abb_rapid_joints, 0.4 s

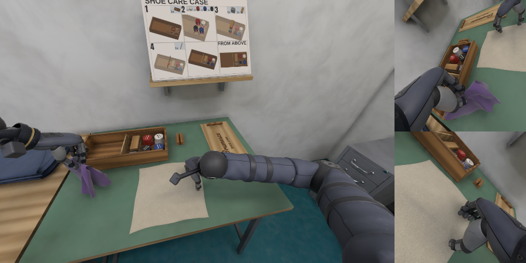R joints 62 38 -74 123 36 -84 66, 484 -73 826, 1 0 -100, 97 23 1, 60, tips 15 9 124, 21 84 125, 4 84 125, -13 85 122, -27 87 110. L joints 50 55 -25 103 81 -87 -12, 534 291 951, -1 0 -100, -71 70 0, 1, tips 14 -33 125, 23 -49 125, 5 -49 126, -13 -48 122, -27 -49 110. Torso joints 597. Base. Head -11 37. Camera 136 -17 1323, 78 -16 -60, -20 -98 0
T_ROB_R: MoveAbsJ [62.0,37.6,-74.4,122.7,35.8,-84.4,65.5], vmax, fine, tool0;
T_ROB_R: g_MoveTo 60.2;
T_ROB_R: Set_thumb [14.6,9.2,124.2];
T_ROB_R: Set_index [21.3,84.4,125.5];
T_ROB_R: Set_middle [3.8,84.4,124.9];
T_ROB_R: Set_ring [-12.7,85.0,121.9];
T_ROB_R: Set_little [-27.3,86.9,109.5];
T_ROB_L: MoveAbsJ [49.6,54.8,-24.7,102.8,81.1,-86.9,-12.3], vmax, fine, tool0;
T_ROB_L: g_MoveTo 1.2;
T_ROB_L: Set_thumb [14.4,-33.1,125.1];
T_ROB_L: Set_index [23.4,-49.1,125.2];
T_ROB_L: Set_middle [4.5,-49.5,126.0];
T_ROB_L: Set_ring [-12.9,-47.7,122.2];
T_ROB_L: Set_little [-27.1,-49.0,109.6];
Set_torso [597.2];
Set_base [0.0,0.0,0.0];
Set_head [-11.5,36.8];

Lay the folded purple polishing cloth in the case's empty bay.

T_ROB_R: Set_thumb [14.7,9.3,124.2];
T_ROB_R: Set_index [21.2,84.6,125.5];
T_ROB_R: Set_middle [3.8,84.5,124.9];
T_ROB_R: Set_ring [-12.7,85.2,121.9];
T_ROB_R: Set_little [-27.2,86.9,109.5];
T_ROB_L: MoveAbsJ [52.7,52.1,-28.4,104.5,65.0,-87.0,11.8], vmax, fine, tool0;
T_ROB_L: g_MoveTo 0.0;
T_ROB_L: Set_thumb [17.1,-54.5,118.0];
T_ROB_L: Set_index [20.2,-38.0,120.2];
T_ROB_L: Set_middle [4.4,-43.3,123.3];
T_ROB_L: Set_ring [-12.7,-47.0,121.9];
T_ROB_L: Set_little [-27.2,-49.8,109.6];
